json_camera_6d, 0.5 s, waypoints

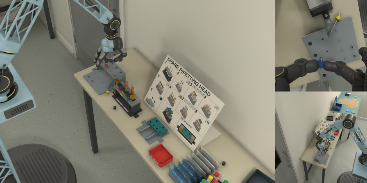R -137 -169 2057, 0 69 73, -98 14 -13, 7, tips 0 -17 157, 30 96 176, 0 14 159, -30 97 175. Base. Camera 1509, 0 -69 -72
{"arm": {"position": [-0.137, -0.169, 2.057], "rotation": [0.192, 0.715, -0.672, -0.981, 0.141, -0.131], "gripper": 0.007, "thumb": [0.000, -0.017, 0.157], "index": [0.030, 0.096, 0.176], "middle": [0.000, 0.014, 0.159], "ring": [-0.030, 0.097, 0.175]}, "base": [0.000, 0.000, 0.000]}

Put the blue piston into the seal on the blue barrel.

{"arm": {"position": [-0.130, -0.225, 1.975], "rotation": [0.158, 0.709, -0.687, -0.987, 0.106, -0.118], "gripper": 0.000, "thumb": [0.000, -0.002, 0.148], "index": [0.030, 0.095, 0.176], "middle": [0.000, -0.010, 0.143], "ring": [-0.030, 0.095, 0.176]}, "base": [0.000, 0.000, 0.000]}
